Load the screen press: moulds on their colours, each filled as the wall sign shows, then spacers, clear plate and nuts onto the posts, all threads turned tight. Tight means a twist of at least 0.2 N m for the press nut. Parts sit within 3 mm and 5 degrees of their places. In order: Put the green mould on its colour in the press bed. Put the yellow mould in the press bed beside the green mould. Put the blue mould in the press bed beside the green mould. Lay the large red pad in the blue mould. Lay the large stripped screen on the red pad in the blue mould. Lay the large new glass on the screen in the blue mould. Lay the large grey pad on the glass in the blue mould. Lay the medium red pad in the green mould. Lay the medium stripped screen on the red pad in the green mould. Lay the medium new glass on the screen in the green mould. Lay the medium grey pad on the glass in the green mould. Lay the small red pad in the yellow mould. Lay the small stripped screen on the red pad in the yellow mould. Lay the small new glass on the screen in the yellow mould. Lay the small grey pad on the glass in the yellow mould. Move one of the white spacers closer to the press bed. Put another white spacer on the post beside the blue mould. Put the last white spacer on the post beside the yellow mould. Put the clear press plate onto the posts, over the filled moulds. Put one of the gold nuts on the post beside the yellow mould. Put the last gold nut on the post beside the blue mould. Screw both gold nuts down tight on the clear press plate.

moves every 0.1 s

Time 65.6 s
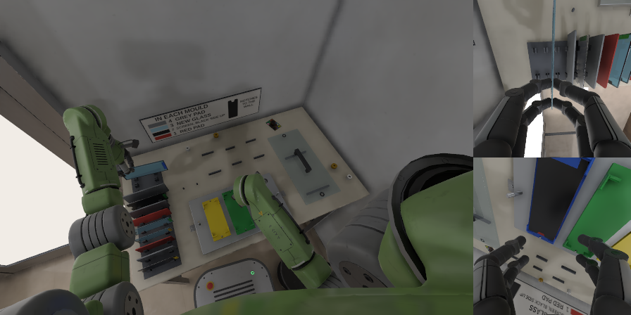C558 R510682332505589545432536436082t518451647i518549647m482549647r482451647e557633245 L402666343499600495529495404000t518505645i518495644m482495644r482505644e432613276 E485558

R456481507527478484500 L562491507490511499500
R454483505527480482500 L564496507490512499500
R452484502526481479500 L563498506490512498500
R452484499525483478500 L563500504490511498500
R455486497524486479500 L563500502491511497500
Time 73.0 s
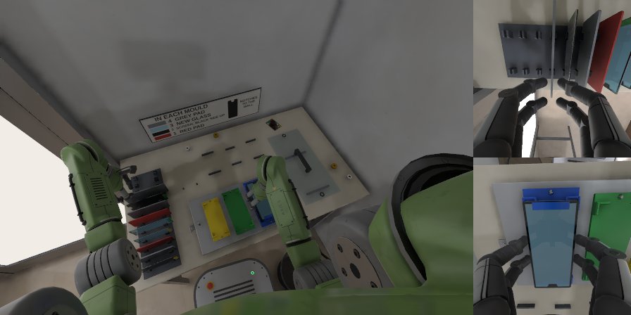C558 R526696326500600500407500464070t518456647i518543646m482543647r482456647e547636251 L397681326500600500537500407014t518515647i518485646m482485646r482515646e435622259 E485558

hold
R501500499 L500501500
R501501499 L501504500
R500502499 L501509499
R500503499 L501512499500501500500t500497500i500502500m500502500r500498500
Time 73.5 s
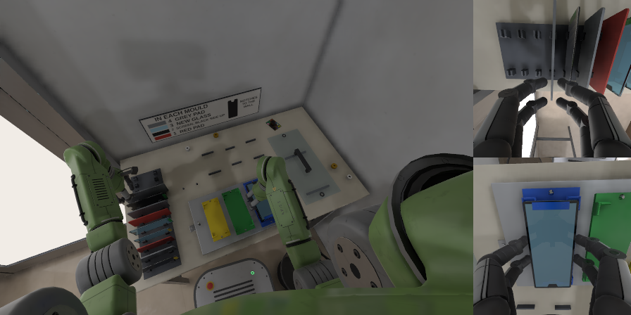C558 R526697326500600500407500464070t518456647i518543646m482543647r482456647e547636251 L397683326500600500537500407014t518515647i518485646m482485646r482515646e435623259 E485558

R500504499 L500512499t500496498i500505498m500505498r500495498
R500504499 L500511499t500486494i500519492m500519492r500481492
R500502499 L500507499t500498500i500502500m500502500r500498500
R501501499 L501505499t500492497i500511495m500511495r500489495
R501501499 Lt500487493i500519490m500519490r500480489
